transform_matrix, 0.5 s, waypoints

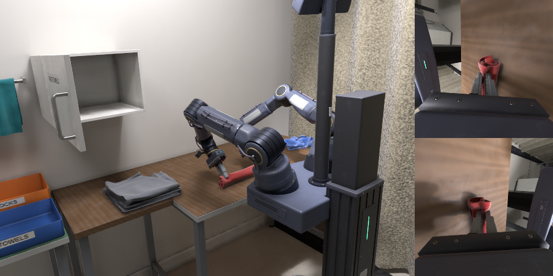R 444 -120 46, -66 -3 -75, -75 -3 66, 9. L 434 103 47, -65 -4 -76, 76 4 -65, 8. Base. Camera -707 957 665, 80 -53 -28, -57 -82 -6
right matrix: 0.041 -0.754 -0.656 0.444 -0.999 -0.033 -0.025 -0.120 -0.002 0.656 -0.754 0.046; gripper: 0.009
left matrix: -0.053 0.756 -0.653 0.434 0.999 0.035 -0.040 0.103 -0.007 -0.654 -0.757 0.047; gripper: 0.008
base: 0.000 0.000 0.000

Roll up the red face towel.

right matrix: 0.047 -0.607 -0.794 0.469 -0.999 -0.028 -0.038 -0.121 0.001 0.794 -0.607 0.036; gripper: 0.008
left matrix: -0.053 0.610 -0.790 0.459 0.999 0.028 -0.046 0.105 -0.006 -0.792 -0.611 0.037
